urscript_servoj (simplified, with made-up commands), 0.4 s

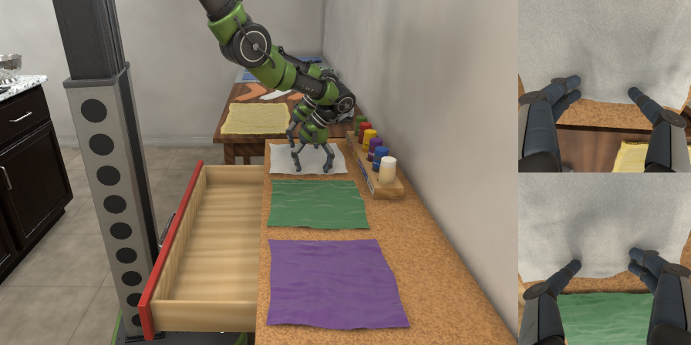R joints -19 26 40 18 -101 27, 481 -45 837, 1 0 -100, 99 -17 1, 68, tips 0 -43 146, 12 42 147, -12 42 146. L joints -9 26 39 0 -105 0, 503 152 837, 0 0 -100, -99 17 0, 67, tips 0 43 146, 12 -42 146, -12 -42 146. Torso joints 815. Base. Camera 181 -1101 1369, 11 89 -45, 99 -13 -2
right: servoj([-0.3381, 0.4554, 0.6925, 0.3223, -1.7626, 0.4709])
right: rq_move(118)
right: set_thumb([0.000, -0.043, 0.146])
right: set_index([0.012, 0.042, 0.147])
right: set_middle([-0.012, 0.042, 0.146])
left: servoj([-0.1642, 0.4614, 0.6812, -0.0043, -1.8345, -0.0048])
left: rq_move(119)
left: set_thumb([0.000, 0.043, 0.146])
left: set_index([0.012, -0.042, 0.146])
left: set_middle([-0.012, -0.042, 0.146])
set_torso([0.815])
set_base([0.000, 0.000, 0.0000])

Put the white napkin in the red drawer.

right: servoj([-0.3485, 0.3917, 0.8205, 0.3242, -1.8030, 0.4985])
right: set_middle([-0.012, 0.042, 0.147])
left: servoj([-0.1640, 0.4575, 0.6827, -0.0045, -1.8279, -0.0054])
left: rq_move(116)
left: set_thumb([0.000, 0.044, 0.146])
left: set_index([0.012, -0.042, 0.147])
left: set_middle([-0.012, -0.043, 0.147])
